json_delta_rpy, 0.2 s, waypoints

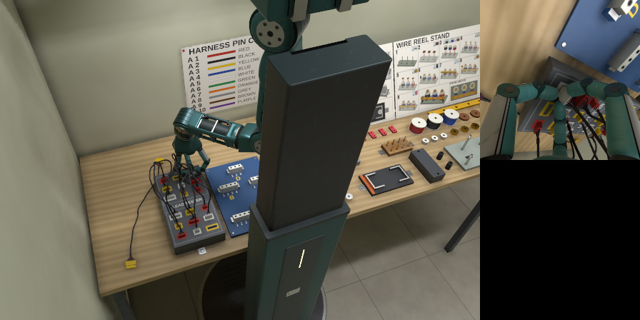R 276 176 833, -25 1 -97, -97 4 25, 18, tips 0 -12 136, 17 10 140, -17 10 140. Base. Camera -630 386 1924, 61 -26 -75, -38 -93 2

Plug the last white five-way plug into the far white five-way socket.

{"arm": {"position": {"x": 2.6, "y": -0.1, "z": -1.1}, "rotation": {"roll": -0.3, "pitch": -0.3, "yaw": 0.0}, "grip": 0.02, "thumb": {"thumb_x": 0.0, "thumb_y": -0.1, "thumb_z": 0.0}, "index": {"index_x": -29.0, "index_y": -16.0, "index_z": -28.4}, "middle": {"middle_x": 29.0, "middle_y": -16.0, "middle_z": -28.8}}}
